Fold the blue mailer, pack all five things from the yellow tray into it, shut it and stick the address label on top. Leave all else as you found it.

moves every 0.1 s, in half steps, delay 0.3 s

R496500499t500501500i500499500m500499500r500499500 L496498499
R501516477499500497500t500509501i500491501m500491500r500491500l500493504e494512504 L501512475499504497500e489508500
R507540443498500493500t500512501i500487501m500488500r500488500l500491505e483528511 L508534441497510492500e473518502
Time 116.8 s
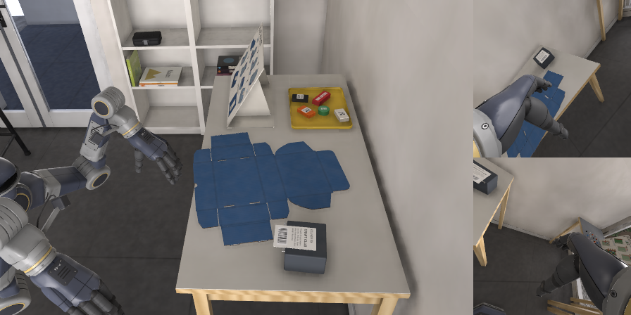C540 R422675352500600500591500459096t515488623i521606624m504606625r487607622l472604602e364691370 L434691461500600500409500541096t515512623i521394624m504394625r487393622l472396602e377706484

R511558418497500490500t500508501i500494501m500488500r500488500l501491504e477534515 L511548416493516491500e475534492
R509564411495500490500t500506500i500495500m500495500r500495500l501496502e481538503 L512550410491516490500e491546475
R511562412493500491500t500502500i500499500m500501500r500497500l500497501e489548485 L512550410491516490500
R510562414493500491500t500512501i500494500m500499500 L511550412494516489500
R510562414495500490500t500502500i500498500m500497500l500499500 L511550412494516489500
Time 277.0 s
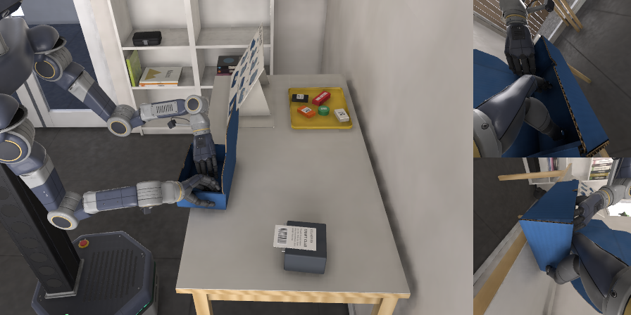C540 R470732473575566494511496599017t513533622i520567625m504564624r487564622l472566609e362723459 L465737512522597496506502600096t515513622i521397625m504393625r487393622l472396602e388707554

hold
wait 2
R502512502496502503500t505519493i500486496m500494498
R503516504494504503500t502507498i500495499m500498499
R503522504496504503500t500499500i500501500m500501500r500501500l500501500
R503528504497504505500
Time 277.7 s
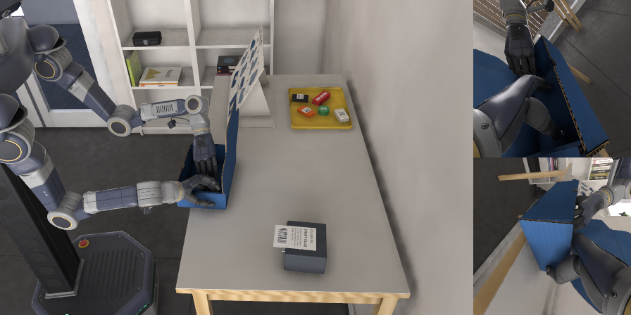C540 R470732473575566494512496599017t513533622i521567625m504564623r487564622l472566609e362723459 L465737512522597496506502600096t515512622i521398625m504393625r487393622l472396602e388707554

R502532502
R502530500
R502534498t503499501i501501500m500503502
R502536498t504504500i500498500m500502502r500499500l500499500
R502536498498500498500t504510498i500495499m500500501
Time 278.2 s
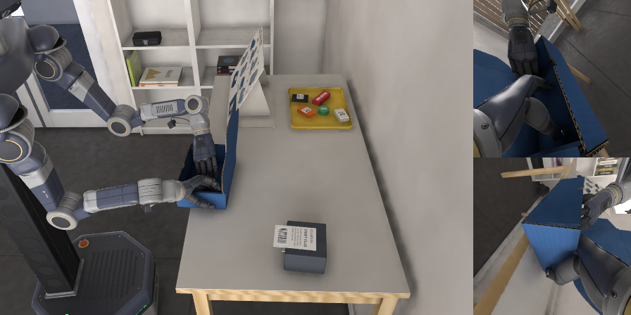C540 R471735474574567490515499599023t512529623i520569625m504565623r487565622l472567609e361723459 L465737512522597496506502600096t515512622i521398625m504393625r487393622l472396602e388707554

Rt502513497i500494499m500498499
Rt502510498i500495499
Rt502508498
Rt502507499i500496500
Rt502506499i500497500m500499500 Li503511502
Rt502505499
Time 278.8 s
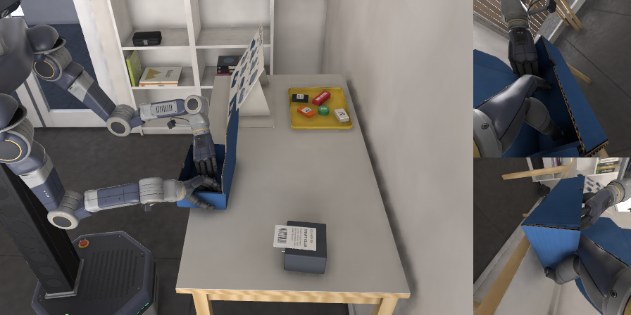C540 R470735474572569489516499599024t513529624i521569625m504566625r487564622l472566609e362723459 L464737512522597496506502600096t515512622i520397625m504393625r487393622l472396602e388707554

Rt502504499i500498499m501500500
Rt502509498i500495499m501499500 Li503512503
R503532493t503520494i500489498m500496499 Li504512503
R503532491t505532487i500483495m500492497
R503532491t506534485i500481494m500492497
R502532489t506534485i500480494m500491497r500498500l500498500
R500530490
R500528490t505534485r500499500
R502524489
R502518489
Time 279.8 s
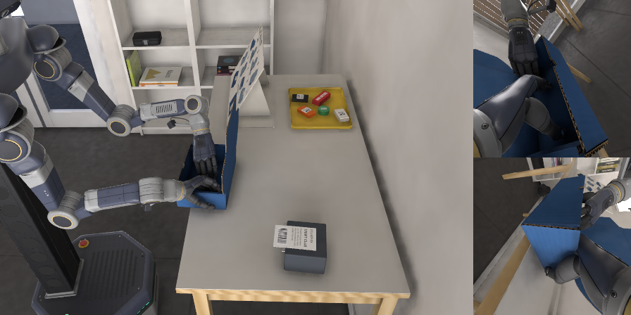C540 R470735474572569489516500599021t514531624i521569625m504566625r487563622l472565609e362723459 L465737512523597497506502600096t515512622i521397625m504393625r487393622l472396602e388707554

R502514489
R502510489
R500504490
R500500490
R501496492
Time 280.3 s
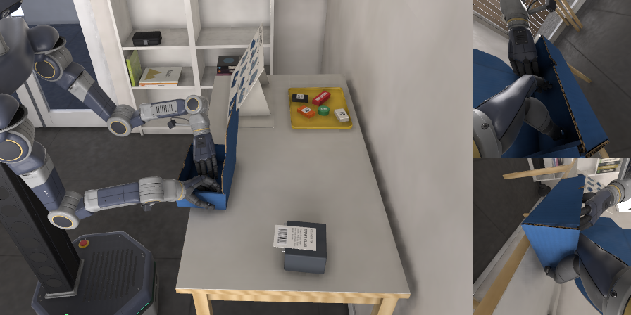C540 R470735473572569488516500599021t514531624i521569626m504566625r487563622l472564609e362723459 L465737512522597497506502600096t515512622i522397625m504393625r487393622l472396602e388708554

R501494492 Li502512502
R501494492
R501494492
Li501513503
Li501514504
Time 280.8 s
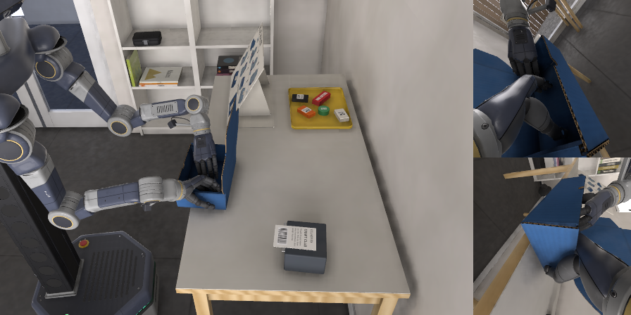C540 R471735473572568488515501599020t516532624i522569626m504566625r487563622l472564609e361723459 L465737512522597496506502600096t516512622i522397625m504393625r487393622l472396602e388708554

hold
Li501511502
Rt501532485i498479493 Li501511502
Li501510502
Rt500520492i499487496m501494498 Li501511502
R501496496t500504499i501498500m500499500
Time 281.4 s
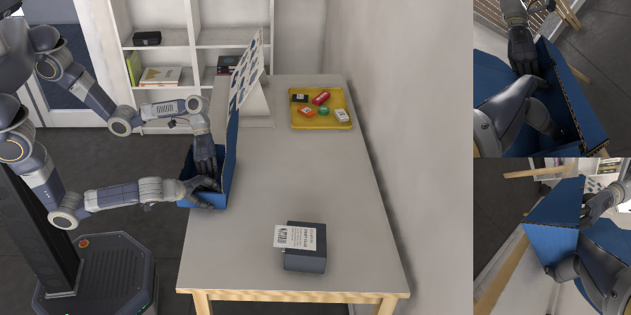C540 R471735473572568488515501599020t516532624i522569626m504566625r487563622l472564609e361723459 L465737512522597497506502600096t516512622i522398625m504393625r487393622l472396602e388708554

R502500498t500499500i501501500m500501500r500501500l500501500
R502506498 Li501512503
R502514500
R502522498
R501528496t499500500i499497500m500499500r500502500l501503500
R501532496t499503499r500499500l501500500
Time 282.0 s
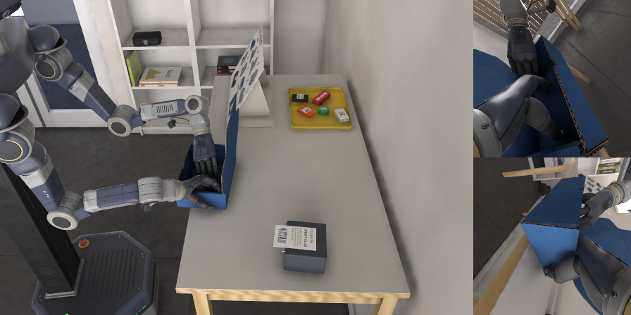C540 R471735473573567488516500599024t516529624i522571626m504567625r487563622l472564609e361723459 L465737512522597496506502600096t515512622i521397625m504393625r487393622l472396602e388707554

R501534496t500508498i499496499
Rt501512497i499495498m500498499
hold
Rt502512497i500494499
R501532496t502515496i500493498m501498499
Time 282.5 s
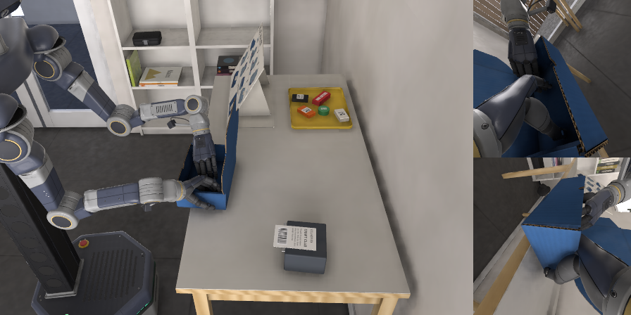C540 R471735474572568489516500599024t514528624i521569626m504566625r487563622l473565609e361723459 L464737512522597496506502600096t514512622i520397625m504393625r487393622l472396602e388707554

Rt502516496
Rt502515496m500497499 Li503511502
Ri500493499
hold
Rt503522493i500489498m501495499 Li503513503
R503532493t505533486i500482495m501492497 Li503512503
Rt505535484i500481494m501491497
R501532492t505535484m500491497
R501532492
R501530492 Li503512503
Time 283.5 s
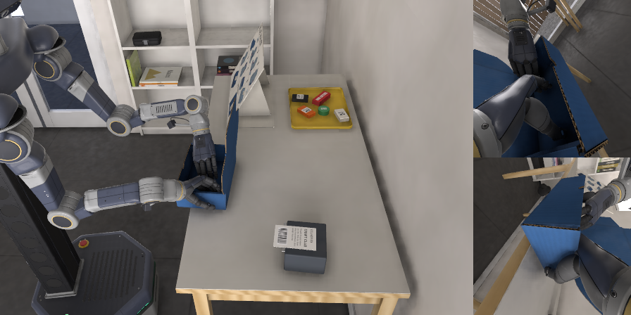C540 R470735474571569488516500599022t514530624i521569625m504566625r487563622l473565609e362723459 L464737512522597497506502600096t514512622i520397625m504393625r487393622l472396602e388707554

R500528490
R501522492
R501518492
R501512492
R501508492
R501504492
R501498492
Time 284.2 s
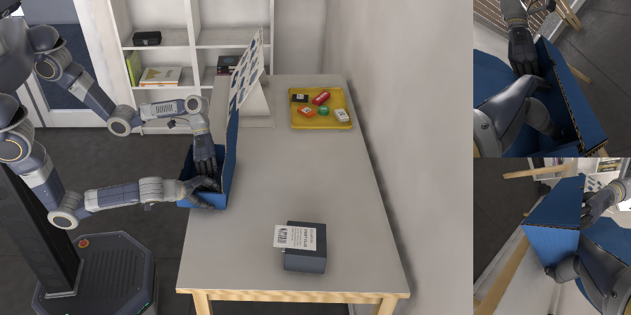C540 R470735473571569488516500599021t514531624i521569625m504566625r487563622l473565609e362723459 L464737512522597497506502600096t515512622i521397625m504393625r487393622l472396602e388708554

R501494492
R501492492
hold
hold
hold
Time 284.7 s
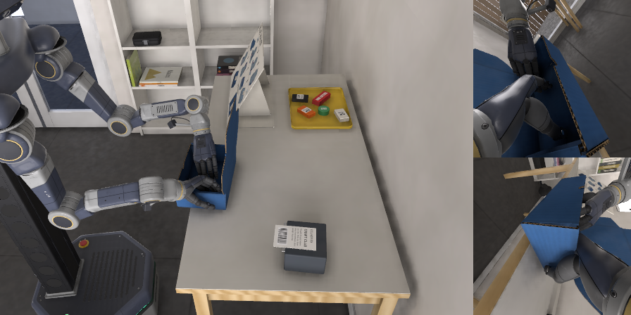C540 R471735473572569488516501599021t516532624i522569625m504566625r487563622l473565609e362723459 L465737512522598497506502600096t516512622i522397625m504393625r487393622l472396602e388708554

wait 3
R501496496t500518494i499490497m500495498
R502498498t499500500i500499500m500499500
R500502500t500499500i500501500m500501500r500501500l500501500 Li501512502
R500510500
R502520498
R502526498 Li501512503
R499532496t500503499m500499500 Li502511503
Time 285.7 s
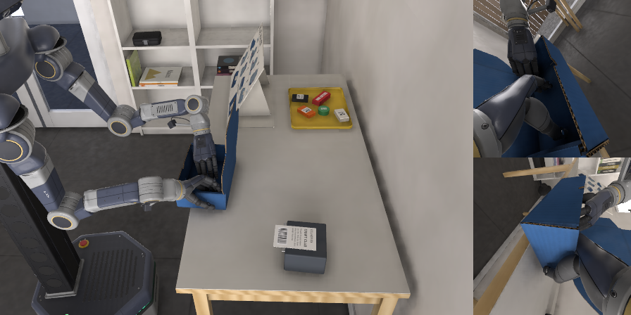C540 R471735473573567488516501599024t517529625i522570625m504566625r487563622l473565609e361723459 L465737512522597496506502600096t516512622i521397625m504393625r487393622l472396602e388707554

R501534496 Li502512503
R501534496t501505499
Rt500502500i499500500m500501500
Rt501506499i500497500m500499500r500499500l500499500
Rt501511497i500495499m500498499
